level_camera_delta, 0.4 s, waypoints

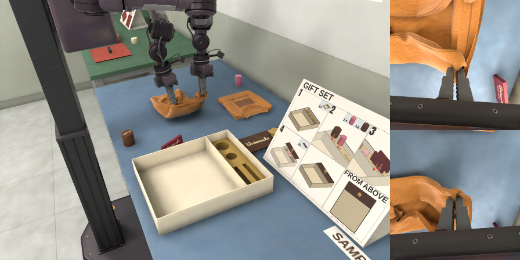R -22 583 1205, -4 99 -13, 48 -9 -87, 3. L -143 581 1146, 16 99 -5, 47 -12 -87, 4. Base. Camera 706, -5 54 84, 100 9 0

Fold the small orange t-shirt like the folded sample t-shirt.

R500500498500500500497 L501500498500500500496 B499508500
